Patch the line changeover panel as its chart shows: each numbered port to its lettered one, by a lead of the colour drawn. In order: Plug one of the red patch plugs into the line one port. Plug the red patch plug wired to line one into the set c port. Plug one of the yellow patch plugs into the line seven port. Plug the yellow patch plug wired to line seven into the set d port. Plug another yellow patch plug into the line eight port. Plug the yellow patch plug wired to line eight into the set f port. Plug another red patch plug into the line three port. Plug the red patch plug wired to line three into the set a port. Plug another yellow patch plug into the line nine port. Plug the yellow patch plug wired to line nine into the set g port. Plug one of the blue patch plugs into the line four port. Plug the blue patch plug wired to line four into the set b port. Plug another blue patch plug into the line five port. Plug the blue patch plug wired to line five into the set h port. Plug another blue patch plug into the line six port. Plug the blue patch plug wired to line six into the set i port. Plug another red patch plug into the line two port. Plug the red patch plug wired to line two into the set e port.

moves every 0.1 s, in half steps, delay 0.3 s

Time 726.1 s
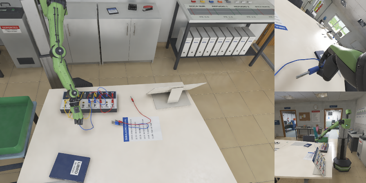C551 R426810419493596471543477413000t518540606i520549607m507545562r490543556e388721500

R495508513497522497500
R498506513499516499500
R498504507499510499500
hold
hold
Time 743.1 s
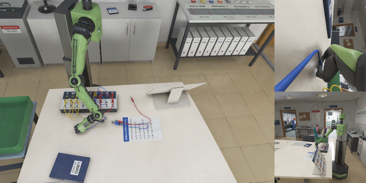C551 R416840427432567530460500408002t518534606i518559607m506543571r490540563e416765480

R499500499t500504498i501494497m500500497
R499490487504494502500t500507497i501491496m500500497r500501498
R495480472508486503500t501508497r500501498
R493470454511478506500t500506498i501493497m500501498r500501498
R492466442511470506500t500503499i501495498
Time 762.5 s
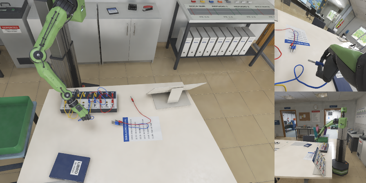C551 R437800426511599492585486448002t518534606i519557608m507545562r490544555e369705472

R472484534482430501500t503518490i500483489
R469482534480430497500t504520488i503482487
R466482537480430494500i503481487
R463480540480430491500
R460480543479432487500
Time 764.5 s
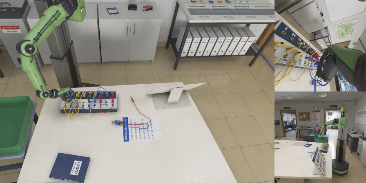C551 R410790458561578487537486592002t519534606i519557608m507545562r490543555e359691470

R456504552491488481500
R457502557488488478500
R455508581481492468500
R457516606476500460500
R473530605473514462500
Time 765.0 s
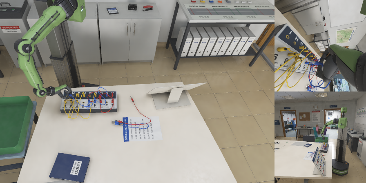C551 R403790466571569487528488595002t519534606i519557608m507545562r490543555e353692474

R492544585475526471500t501512494i501489493m500500501r500500501
R501550548485526484500t502514492i502487491
R504546519495520494500t502516491i503486490
R504528502500512500500t502518490i504484489
R501510499t502517491
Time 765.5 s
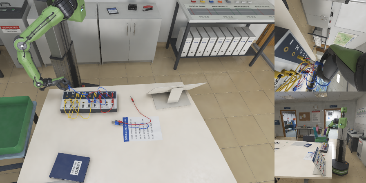C551 R397797490585540466537500593002t518534606i518557608m507545562r490543555e337705497

Rt502515492i503486491
Rt502510495i502490494m500500499r500501499
Rt502509496i502491495
Rt501509496
hold
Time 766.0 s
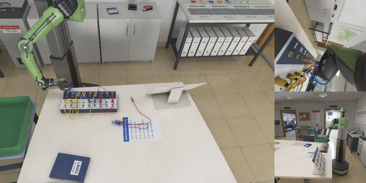C551 R397802490583539459544500590001t518534606i518557608m507545563r490543556e338712505

R501506499500502500500
R503516500497506500500
R506526500494508500500
R509536497494510500500
R507536499494512500500
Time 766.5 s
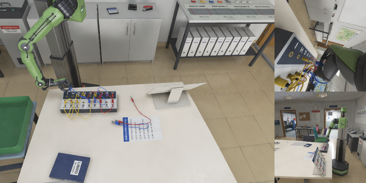C551 R397803490582539458545501589002t519534606i519557608m507545562r490544555e338712505

R503530500497510500500t501511495i501490494m500500501r500499501
R500520500t501510495i501491494
Ri502491495
hold
hold
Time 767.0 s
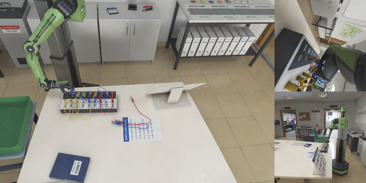C551 R398812489578536450553504585002t518534606i518557608m507545562r490543555e342721510

hold
R500504500503502500500
R499508499507504502500
R500510500506504500500
R500510500503504500500
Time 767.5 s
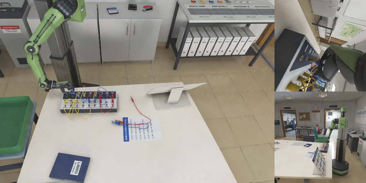C551 R398812489578537449553504585002t518534606i519557608m507545563r490543556e343721511

R500510500500504500500
R500508500
hold
hold
hold
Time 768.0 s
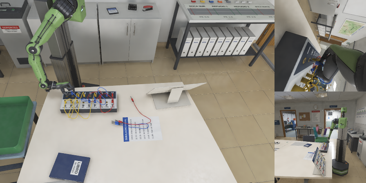C551 R398815489576538448556501583002t519534606i519557608m507545563r490543556e345724512

R499504501500502500500
R499508501
R500510500500504500500
R500514500500504500500
R500518500500504500500t501511494i502489493
R500518500499506501500t502514493i503487492
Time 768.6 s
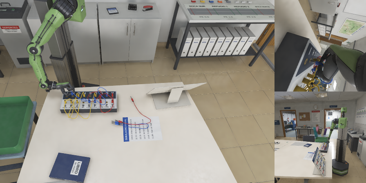C551 R398816489576538447557501582002t519534606i519557608m507545563r490543556e346725513

R500520500499506501500t502516492i503485491
R499522499500506500500t503517491i504483489
R500520497500506500500t504519489i504482487
R499516499t504520488i504481486
R499514499500504503500
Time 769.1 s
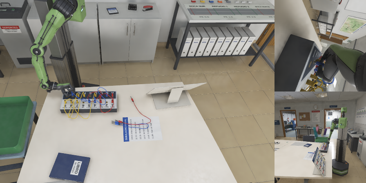C551 R398820489573538444560501580001t517535606i518557608m507545563r490543556e350729515

R499514499t504520488i504481487
R499512499
hold
R499510499
hold
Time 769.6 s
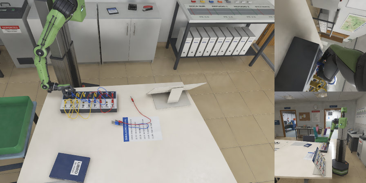C551 R398822489572538442563501578001t515535605i519557608m507545563r490543556e353732516

Rt504515492i503485490
R499508499t502505498i501494497
Rt500499500i500501500
Rt501497501i500501500
R501502499499500499500t501496500i500502499
R501496499t500495500i499503499
Rt501494500i499508499m500499505r500498504
R500496500t502496501i499507500m500499506r500497506
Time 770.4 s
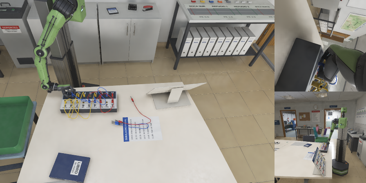C551 R398823489571539441563501577004t514533605i518560608m507545563r490543556e353733517

R499494501500498500500t503498501i500504500m500500506r500498508
R484484512501496499500m500500506
R469470526501494499500i500499500m500499505r500500504
R456444535503488497500
R451420535504482496500m499500502
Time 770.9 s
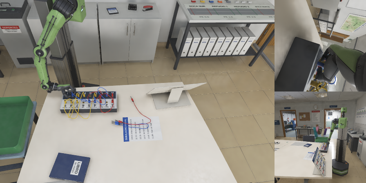C551 R397822489572538442562501578014t516527606i517567607m507544569r490540563e353732516

R457410530504480496500
R468410522504478493500m500500501
R480426514504482493500
R488448508503486494500
R496472504
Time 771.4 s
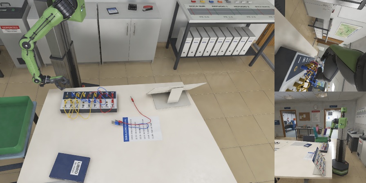C551 R386804498580538454551497586013t517527606i517567607m506544574r490540566e336716515

hold
R500498500
hold
R501500499503500500500
R509498495513500502500
R514494489524500505500
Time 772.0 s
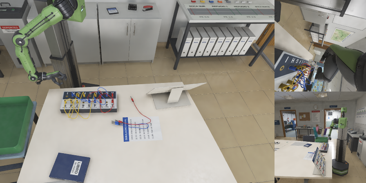C551 R384795500585536462543493590013t517527606i517567607m506543574r490540566e330705510

R525490485539498510500
R532486481552498514500
R536484480557498517500
R537482481559498522500
R539482483559498527500
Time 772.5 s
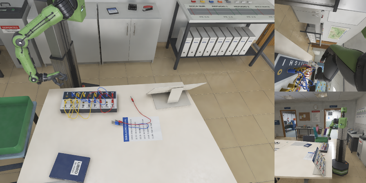C551 R387794499584546470543479588013t517527606i517567607m506543574r490540566e332704505

R539484483557500532500
R540488484555502536500
R541490486551504540500
R544492483548508543500
R547496480544512544500
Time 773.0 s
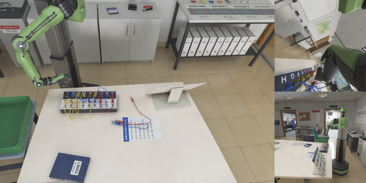C551 R397790495570572504551446567013t517527606i517567607m506543574r490540566e339700491

R552502479538518546500
R555504476534524551500
R559508472529530552500
R563512471525538550500
R563516468520546547500
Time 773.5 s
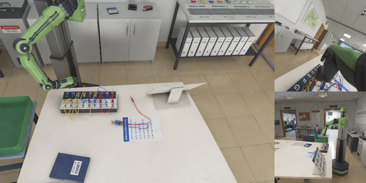C551 R408789491538586534579450537013t517527606i517567607m506543574r490540566e349695478

R565516464513552543500
R563516462510558537500
R561512462507562531500
R555510462506566527500
R551504463504568521500
